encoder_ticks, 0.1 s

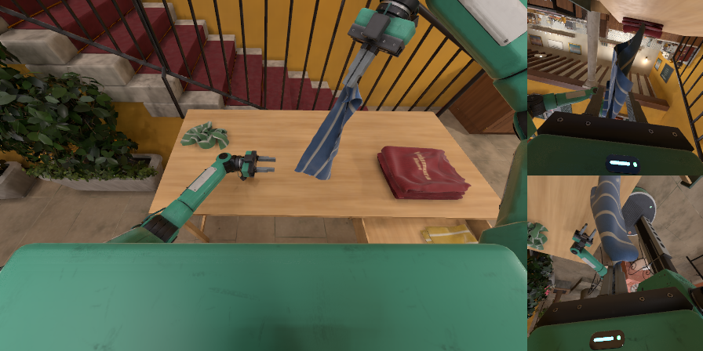R joints 92 46 -68 93 122 -107 -72, 545 -207 1372, -31 36 -88, -76 -65 0, 2. L joints 27 14 -38 68 127 -71 -101, 562 -36 1006, -13 -98 13, 99 -13 0, 42. Torso joints 829. Base. Head 0 57. Camera 126 0 1606, 54 0 -84, 0 -100 0
3099,2566,1273,3105,3441,834,1227,2,2350,2202,1615,2816,3490,1238,904,42,829,0,0,2048,2049,2701

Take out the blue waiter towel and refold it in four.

3099,2566,1273,3105,3441,833,1227,1,2351,2168,1611,2795,3482,1241,891,42,830,0,0,2048,2049,2699
